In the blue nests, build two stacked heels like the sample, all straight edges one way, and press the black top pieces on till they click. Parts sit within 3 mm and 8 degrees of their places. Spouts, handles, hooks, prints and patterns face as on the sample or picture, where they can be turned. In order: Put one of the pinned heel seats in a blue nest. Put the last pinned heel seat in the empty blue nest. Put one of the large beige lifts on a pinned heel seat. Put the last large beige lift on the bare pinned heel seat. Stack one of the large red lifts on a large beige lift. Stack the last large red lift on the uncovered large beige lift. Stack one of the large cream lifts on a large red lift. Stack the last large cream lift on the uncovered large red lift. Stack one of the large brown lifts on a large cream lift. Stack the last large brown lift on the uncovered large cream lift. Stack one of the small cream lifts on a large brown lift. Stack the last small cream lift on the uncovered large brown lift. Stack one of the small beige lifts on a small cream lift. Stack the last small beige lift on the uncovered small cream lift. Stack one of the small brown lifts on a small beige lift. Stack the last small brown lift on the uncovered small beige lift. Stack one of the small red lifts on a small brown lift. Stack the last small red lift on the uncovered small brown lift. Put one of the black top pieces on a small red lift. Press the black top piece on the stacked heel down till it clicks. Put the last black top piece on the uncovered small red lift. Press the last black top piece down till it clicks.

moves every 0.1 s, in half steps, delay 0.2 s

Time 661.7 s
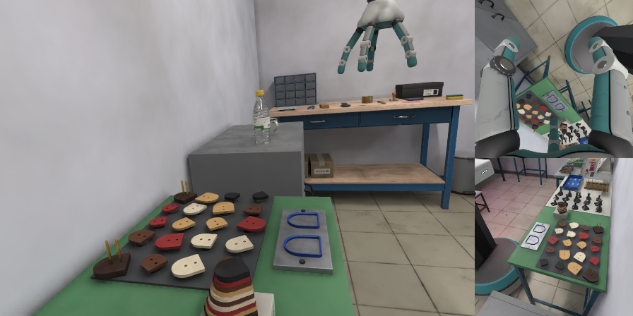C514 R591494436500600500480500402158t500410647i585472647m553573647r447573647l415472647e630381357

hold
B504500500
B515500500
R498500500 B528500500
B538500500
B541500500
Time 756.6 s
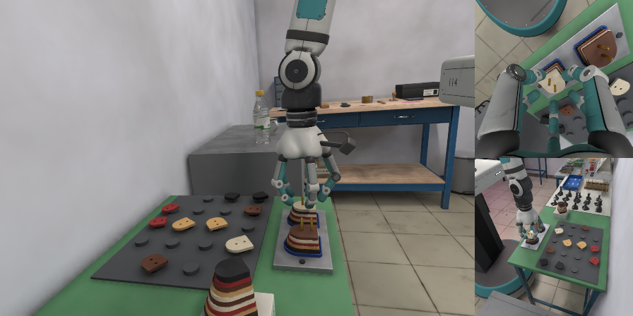C514 R529554384500600500403500523055t500464647i534489646m521528646r479528647l467489646e566397370

R431482460500468500500l499500500
R405520446500456498500
R393544438500448500500
R393560438498448500500
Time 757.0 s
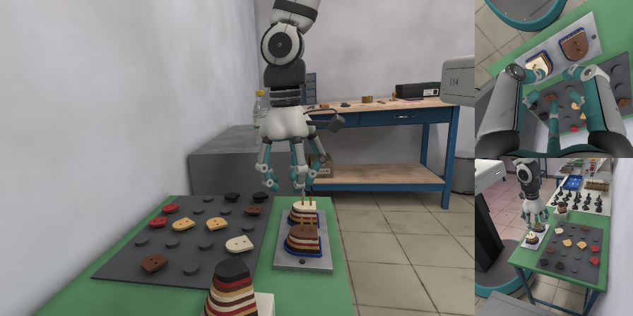C514 R513550375501600501400501496056t500464647i534489646m521529646r479529647l466489647e564397364

R403562444498454502500
R433548462498468502500
R463526479500482502500
R486510492500492502500
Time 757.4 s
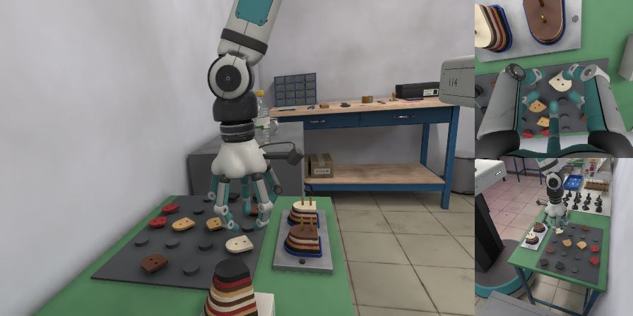C514 R496561365501600500405501469056t500464646i534489646m521529646r479529647l466489647e548411359

hold
hold
hold
hold
R504516502
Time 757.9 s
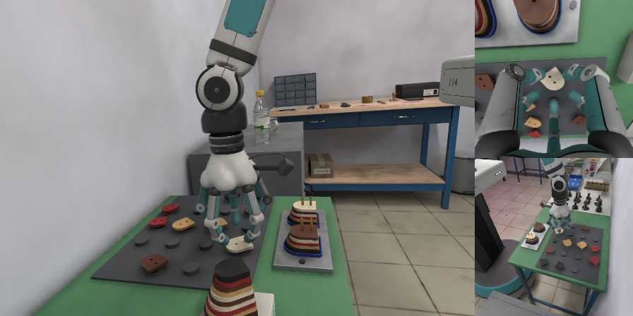C514 R494562364500600500406500466056t500464646i534489646m521529646r479529647l466489647e546412358

R504530502
R504534502
R502526502t500502500i499500500m500499500r501498500l502500500
R502514502t500505500i496501500m497496500r503495499l505501500
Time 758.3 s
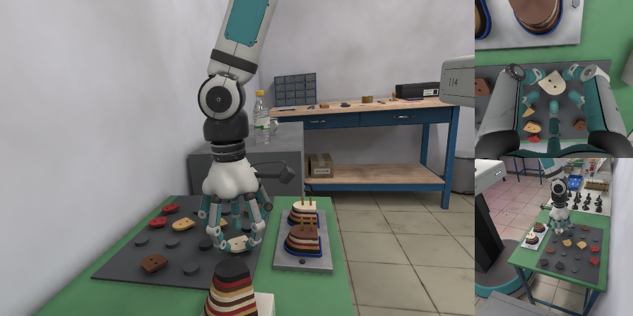C514 R494568364500600500406501466056t500464646i534489646m521529646r479529647l466489647e543416359

R502504502t500505500i493502500m495494500r503495500
Rt500505500m497497500r503496500l505502500
Rt500505500m497496500r503496500l505502500
Rt500500501i496501500m498496500r501499500l505502500
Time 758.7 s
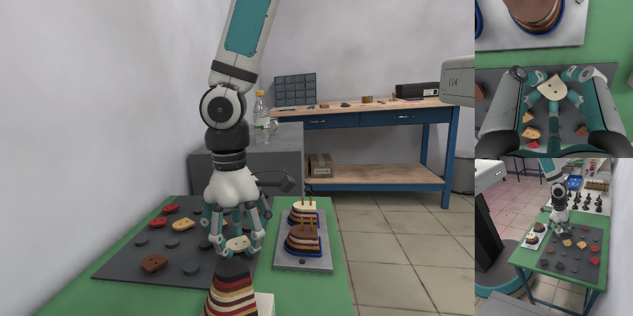C514 R494570364500600500406500466045t500470647i529491646m518525646r482524647l471491647e542417359

Rt500502499i496501499m498497499r503496498l503501499
Rt500506497i492503496m495493496r506492496l508502496
Rt500510495i488504494m492490494r508489494l512504494
R500496500
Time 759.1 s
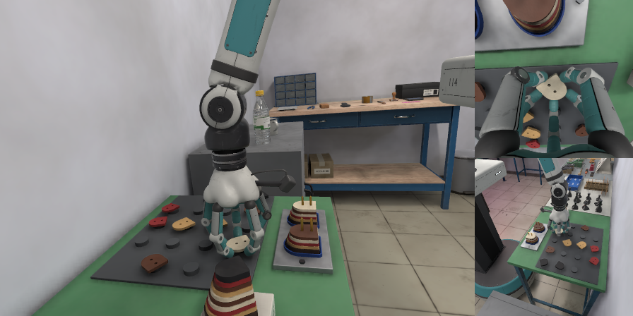C514 R494570364500600500406500466043t500470647i528491646m517523646r483523647l472491647e542417359

R500478500l511503495
R504456502
R514426500500506500500r508490495
R530408499500514500500
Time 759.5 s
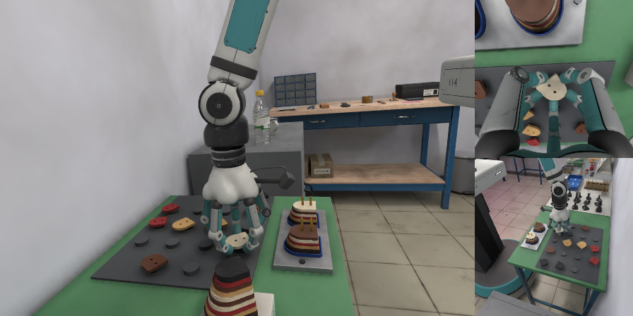C514 R494564364500600500406500466041t500471646i527492646m517523646r483523646l473492646e545414359

R564420495500534500500
R598450492500552500500
R616478489500562500500
R612494489498560500500
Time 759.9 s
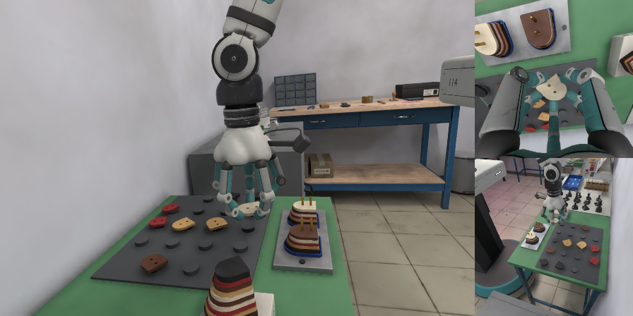C514 R506550363500600501401500489041t500471646i527492646m517523646r483523646l473492646e559400357

R580508492498542498500
R544518497500524498500i489502495l511502495
R518522500
R506522500
